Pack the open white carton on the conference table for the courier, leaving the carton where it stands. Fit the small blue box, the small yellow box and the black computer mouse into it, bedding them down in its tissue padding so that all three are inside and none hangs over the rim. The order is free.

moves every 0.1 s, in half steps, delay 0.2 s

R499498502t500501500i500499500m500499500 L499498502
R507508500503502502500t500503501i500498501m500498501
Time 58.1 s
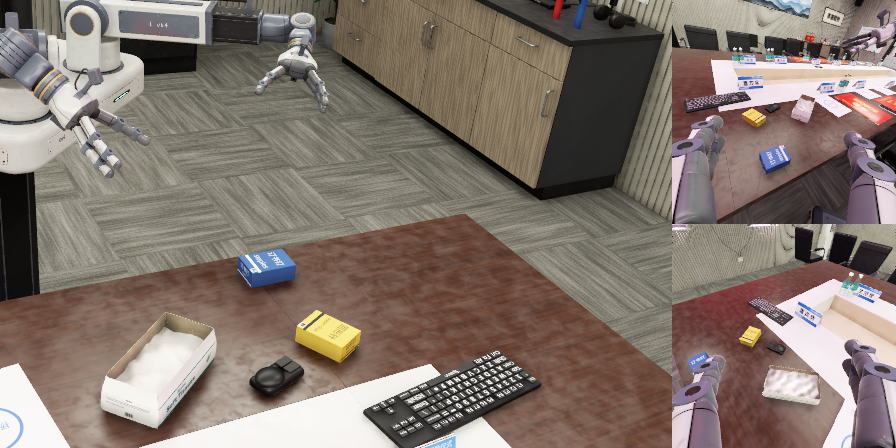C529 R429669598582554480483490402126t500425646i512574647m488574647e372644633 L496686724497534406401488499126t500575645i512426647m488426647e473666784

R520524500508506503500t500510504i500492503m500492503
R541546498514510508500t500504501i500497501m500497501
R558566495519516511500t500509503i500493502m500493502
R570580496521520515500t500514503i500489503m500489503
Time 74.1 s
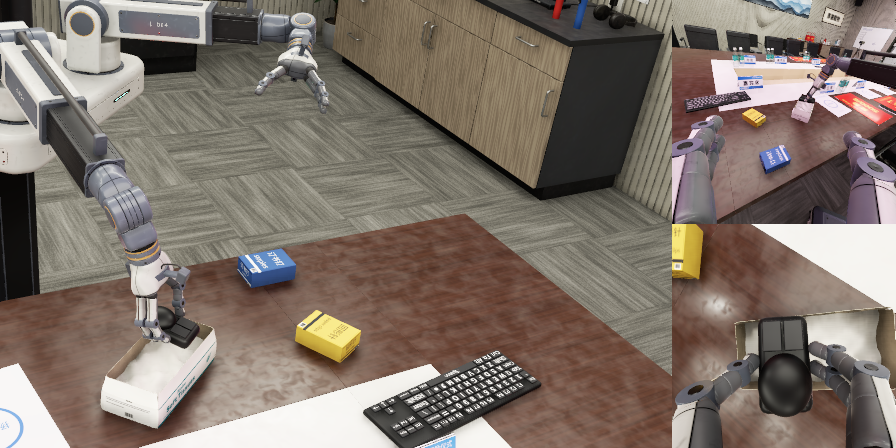C529 R452747586531595504465515408052t500465645i512534647m488534646e419686605 L496686724497534406401488499126t500575645i512426647m488426647e473666784

R507518517520502497500
R509518519521502495500
R509516514517502490500
R510514510511502485500
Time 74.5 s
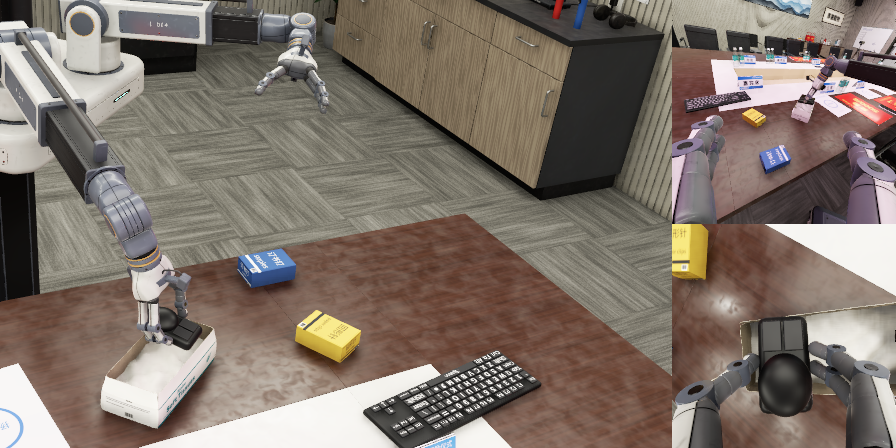C529 R453750588533594512464524410052t500465645i512534647m488534646e419688602 L496686724497534406401488499126t500575645i512426647m488426647e473666784

R503514507502500477500
R497520508494500474500
R494538508494500481500
R497552508
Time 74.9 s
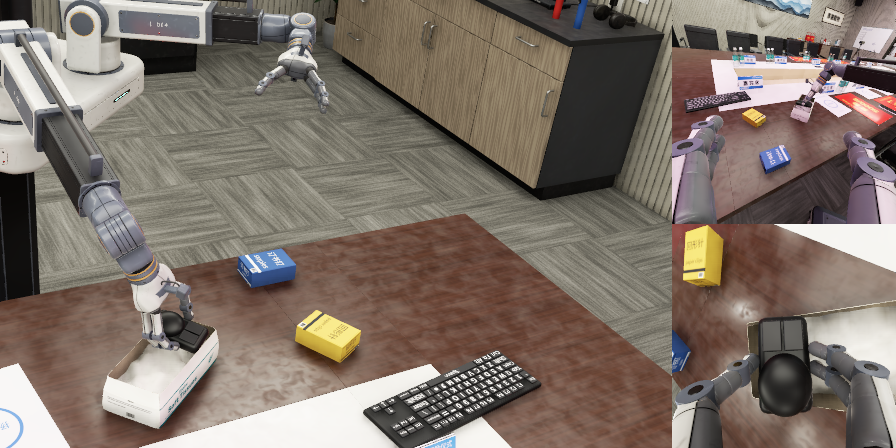C529 R455754591543588519466535413052t500465645i512534647m488534646e416694600 L496686724497534406401488499126t500575645i512426647m488426647e473666784

R498548506
R499536504
R498526503
R497518500
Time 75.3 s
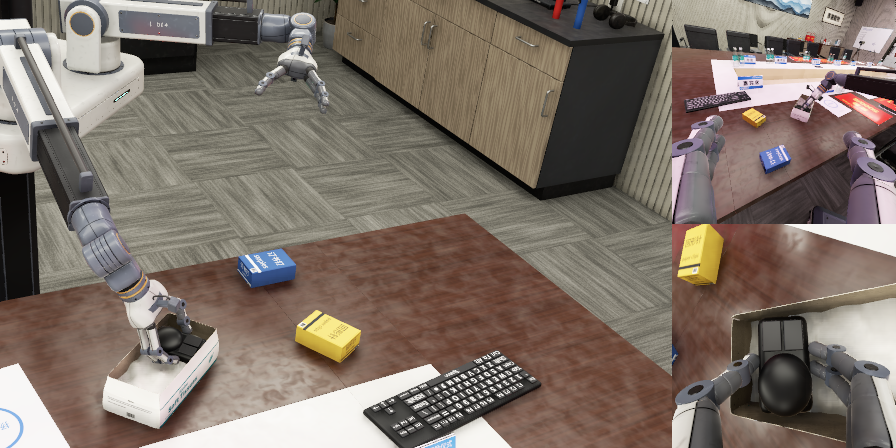C529 R455763592550585517469536412052t500465645i512534647m488534646e412704603 L496686724497534406401488499126t500575645i512426647m488426647e473666784

R497508500
hold
hold
Rt500515497i500487498m500487498
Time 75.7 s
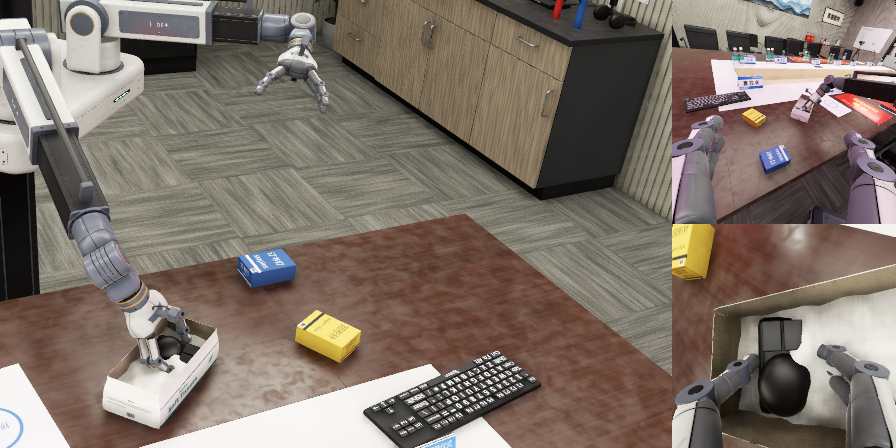C529 R455768592550585517469535412052t500465645i512534647m488534646e412708603 L496686724497534406401488499126t500575645i512426647m488426647e473666784

Rt500505499i500496499m500496499
Rt500499500i500501500m500501500
Rt500498500i500502500m500502500
Rt500497500i500503500m500504500
Rt500497500i500504500m500505500
Rt500497500
Rt500498500m500505500
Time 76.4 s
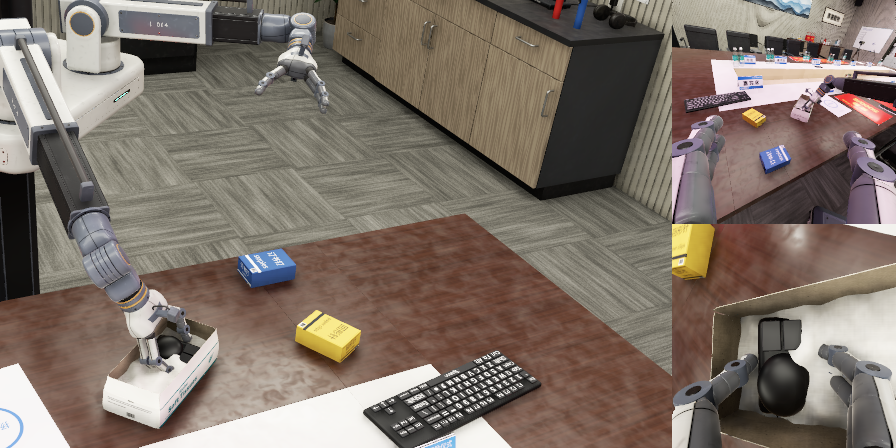C529 R454768592550585517469535412057t500462645i512537647m488536646e412708603 L496686724497534406401488499126t500575645i512426647m488426647e473666784

R499494502m500505500
R500476500m500505501
R498456499
R497436498m500499500
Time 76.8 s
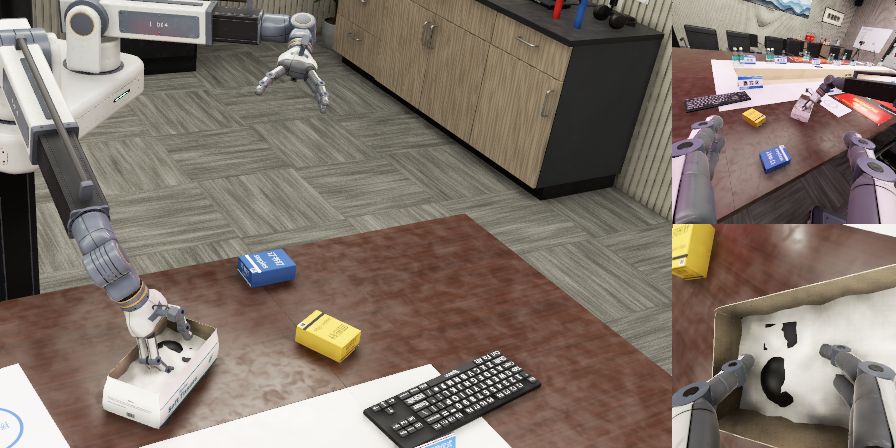C529 R454767592550585517469535412064t500459645i512540647m488540646e412708603 L496686724497534406401488499126t500575645i512426647m488426647e473666784

R500424500499502502500t500495500i500505500m500502500
R525416510495506506500t500487500i500513500m500511500
R553418529490510510500t500484500i500516500m500515500
R582442547483516513500
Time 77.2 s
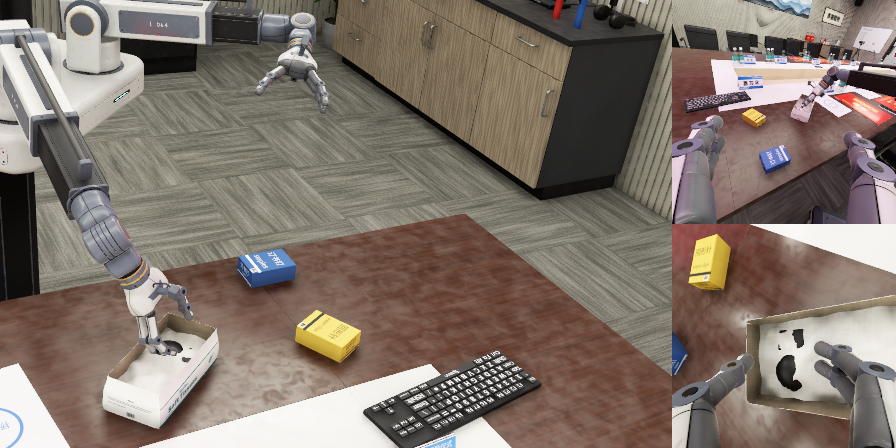C529 R455754592549586515468534412069t500456645i512542647m488543647e412698603 L496686724497534406401488499126t500575645i512426647m488426647e473666784

R602468561478518514500
R611486568476518510500
R611494568473518503500
R610504567472516497500
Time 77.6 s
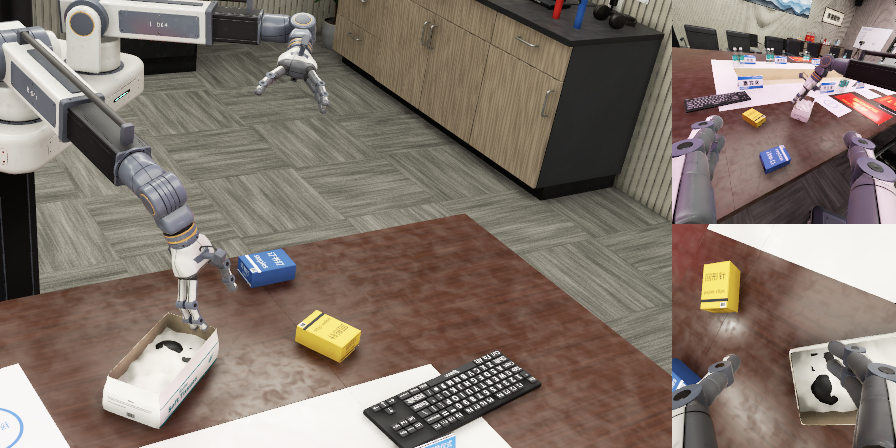C529 R473744602541591499455519413096t500443645i512556647m488556647e428685618 L496686724497534406401488499126t500575645i512426647m488426647e473666784

R607512567473512490500
R605518566474506484500
R604524565477504481500
R594530558480502480500
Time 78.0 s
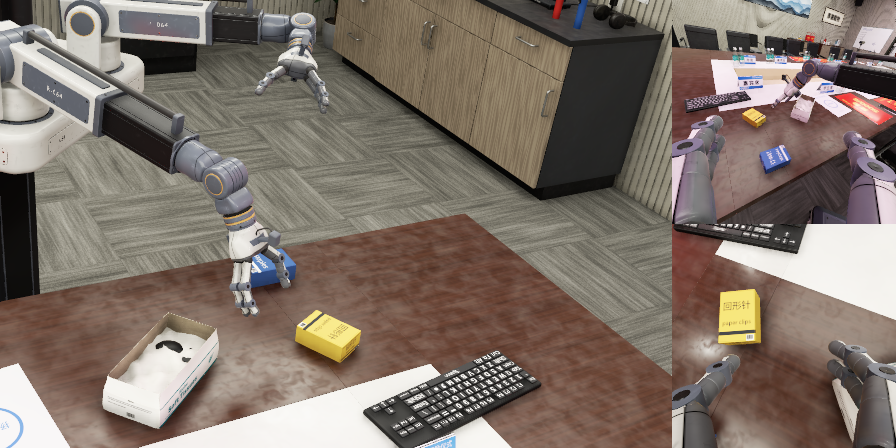C529 R497746616543587477446504416097t500442645i512556647m488556647e449687641 L496686724497534406401488499126t500575645i512426647m488426647e473666784

R578530549484498478500
R553522533490496483500
R529512518494498491500
R513504509
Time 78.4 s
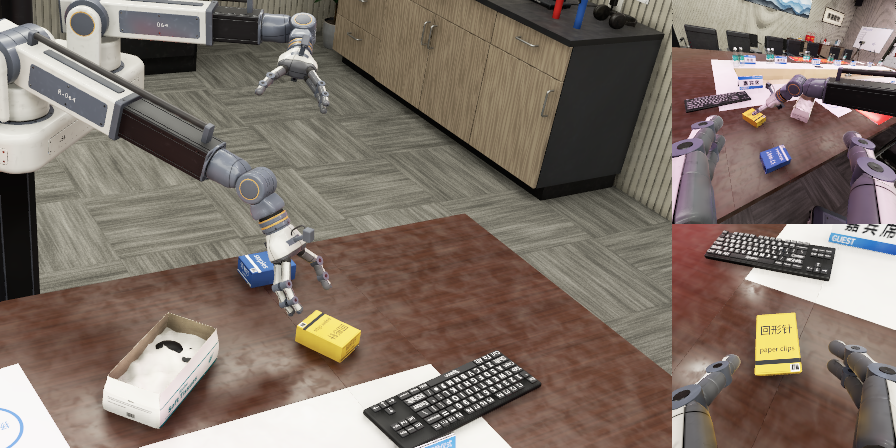C529 R517752627554577465446500416097t500442645i512556647m488556647e461698657 L496686724497534406401488499126t500575645i512426647m488426647e473666784

R502500504500500497500
R499498502
R498498499
hold
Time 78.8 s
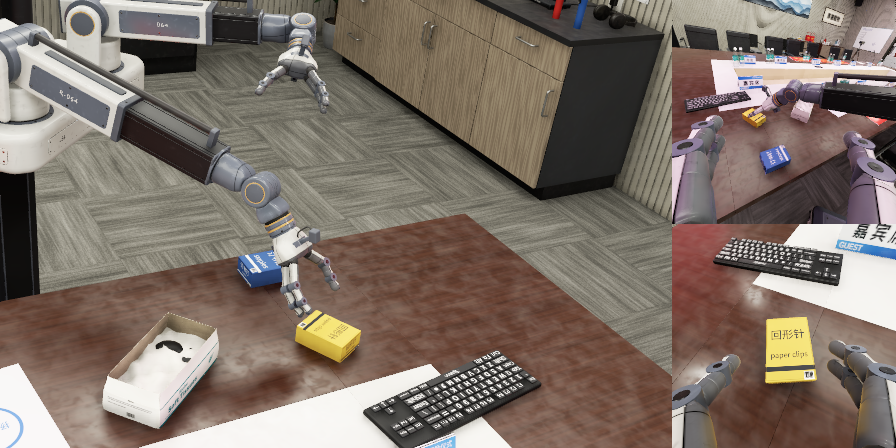C529 R520753629556575464447500415097t500442645i512556647m488556647e463701660 L496686724497534406401488499126t500575645i512426647m488426647e473666784

hold
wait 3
R496496499
hold
hold
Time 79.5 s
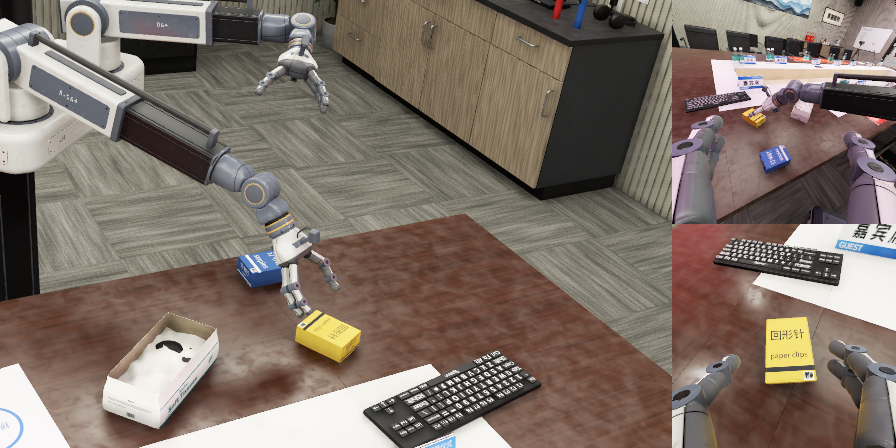C529 R520753628556574464447500415097t500442645i512556647m488556647e463701660 L496686724497534406401488499126t500575645i512426647m488426647e473666784

hold
R499514494500498500500
R503530490t500504500i500497500m500497500
R505540486498498499500t500507500i500496500
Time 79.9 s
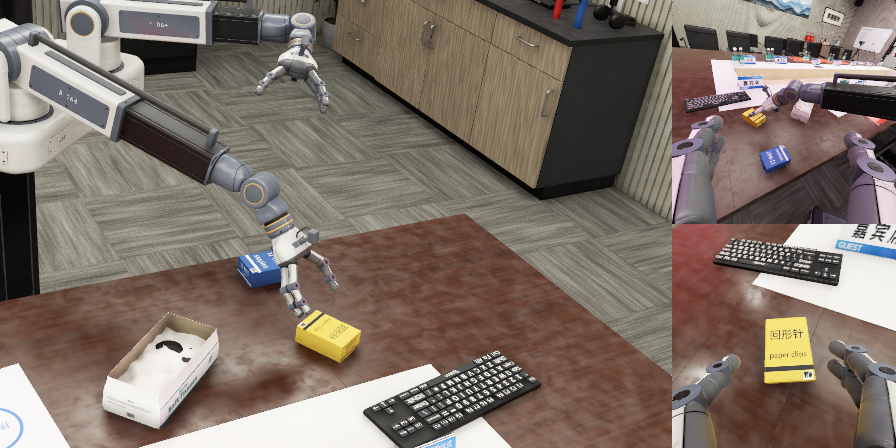C529 R520753628557574465447500415097t500442645i512556647m488556647e463701660 L496686724497534406401488499126t500575645i512426647m488426647e473666784

R507542487t500503500i500497500
R510544490t500506501i500495501m500496501
R513540492t500499500i500499500m500499500
R510532493t500503500i500495500m500496500
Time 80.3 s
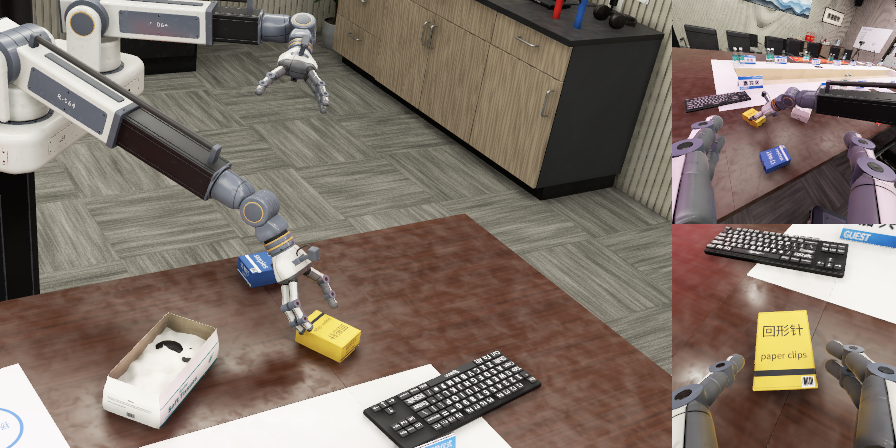C529 R521763625557574465448500415089t500447645i512553647m488554647e464709657 L496686724497534406401488499126t500575645i512426647m488426647e473666784

R506520495t500497500i500502500m500501500
R501510498
Ri500503500m500502500
hold
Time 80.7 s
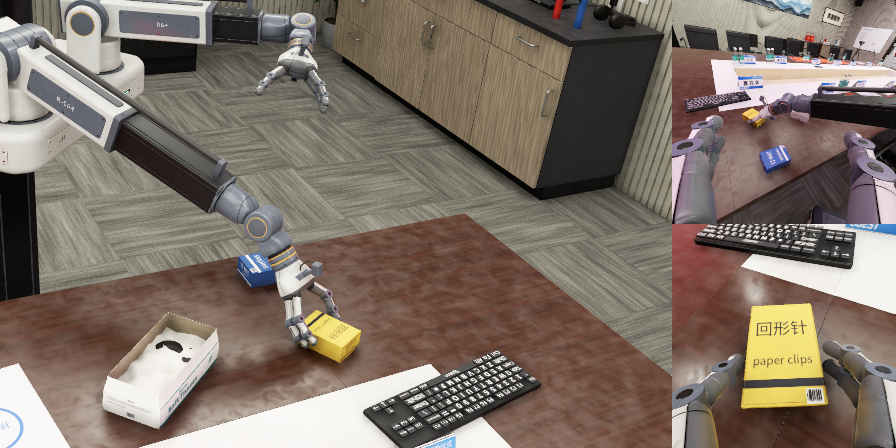C529 R523770624557574465448500415087t500448646i512551647m488552647e467715655 L496686724497534406401488499126t500575645i512426647m488426647e473666784

R499496502t500505500i500497500m500497500
Rt500513500i500489500m500489500
Ri500489500
Ri500489500m500489500
Rt500496500i500499500m500499500
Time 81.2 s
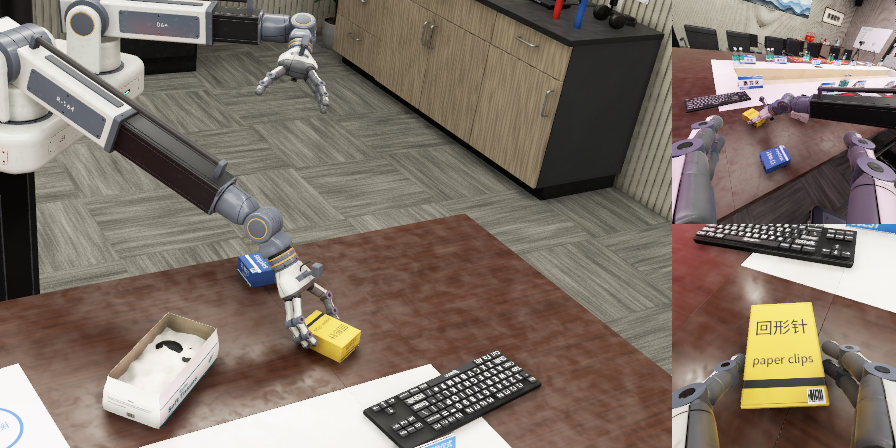C529 R523770624557574465448500415075t500454646i512546647m488546647e467716655 L496686724497534406401488499126t500575645i512426647m488426647e473666784

Rt500505499i500494499m500495499
Rt500515498i500489499m500490499
Rt500518498i500488499m500489499
Rt500522497i500483498m500483498
Ri500482498
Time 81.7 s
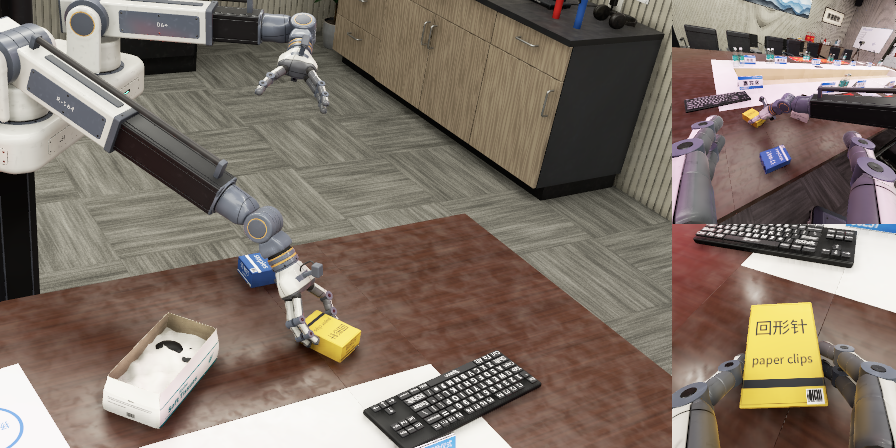C529 R523770624557574465448500415070t500456646i512543647m488543647e467716655 L496686724497534406401488499126t500575645i512426647m488426647e473666784

Rm500482498
hold
Rm500483498
R497494500500498500500
R494482501500492500500
R490472503502484501500
R485478504502474501500
R482486502500466500500
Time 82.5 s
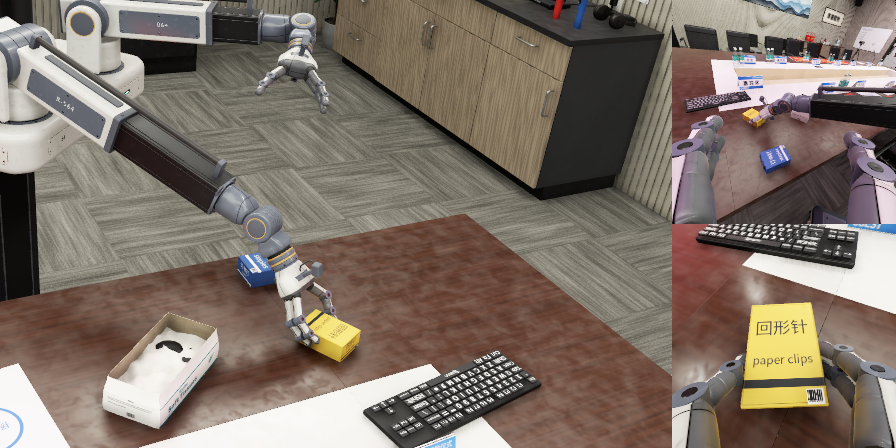C529 R523769624558574466450500413068t500456646i512542647m488542647e466715655 L496686724497534406401488499126t500575645i512426647m488426647e473666784

R482492502500462497500
R480494503501462498500
R479496505500462500500
R480496503500462500500
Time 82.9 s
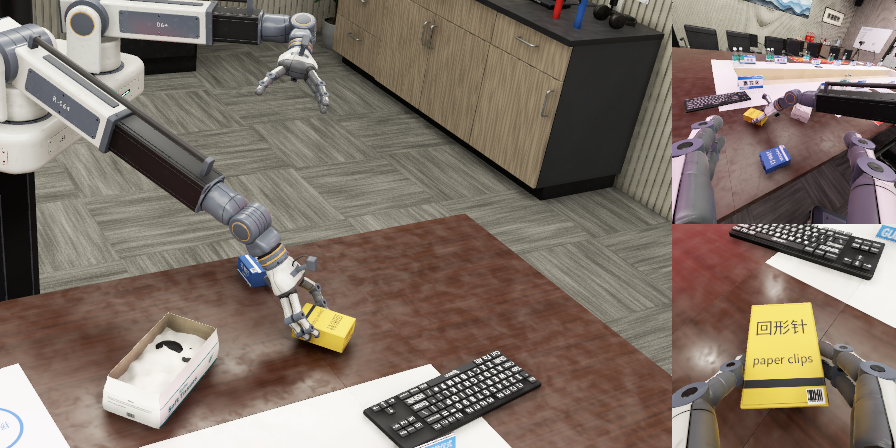C529 R520766625564574481471500404068t500456646i512542647m488542647e460712648 L496686724497534406401488499126t500575645i512426647m488426647e473666784

R480496503500462500500
R482496504500462500500
R483500503500464500500
R486504502500468500500
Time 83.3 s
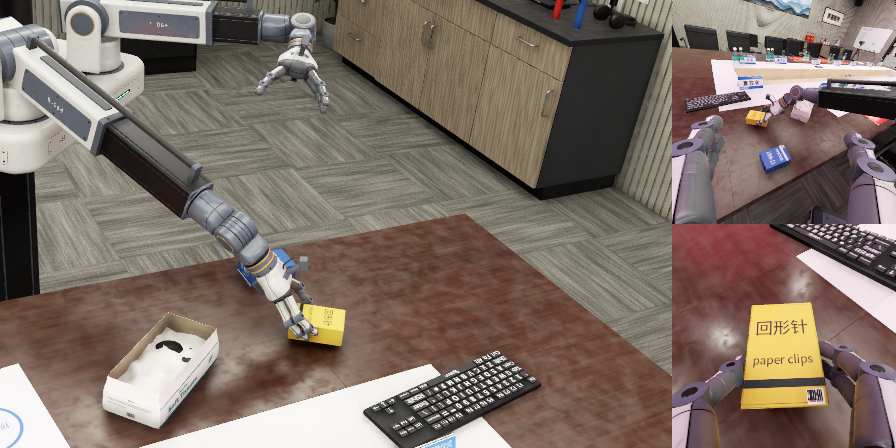C529 R516766626567574499498500400068t500456646i512542647m488542647e456712640 L496686724497534406401488499126t500575645i512426647m488426647e473666784

R489510502500478500500
R493516503500488500500
R494510501
R497502500500498500500
